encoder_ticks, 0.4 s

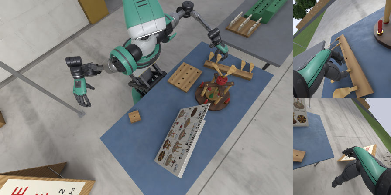R joints -52 30 130 137 -87 110 -155, 110 -508 1075, 0 0 -100, 67 -74 0, 96, tips 15 -12 123, 21 106 124, 4 106 125, -13 107 122, -28 104 102. L joints 122 102 -116 123 57 -58 51, 463 427 849, 2 -4 -100, -95 -33 -1, 26, tips 15 -27 125, 24 -67 125, 6 -68 125, -10 -40 66, -21 -39 60. Torso joints 179. Base. Camera 686 -471 1744, -41 24 -88, 70 70 -13
1456,2392,3530,3602,1063,3301,280,96,15,-12,123,21,106,124,4,106,125,-13,107,122,-28,104,102,3432,3206,725,3447,2694,1388,2624,26,15,-27,125,24,-67,125,6,-68,125,-10,-40,66,-21,-39,60,179,0,0,2048

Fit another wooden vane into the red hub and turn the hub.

1455,2393,3533,3601,1065,3302,280,96,15,-12,123,21,106,124,4,106,125,-13,107,122,-28,104,102,3407,3214,708,3427,2687,1442,2596,26,15,-26,125,24,-67,125,6,-68,125,-10,-40,66,-21,-39,60,178,0,0,2048
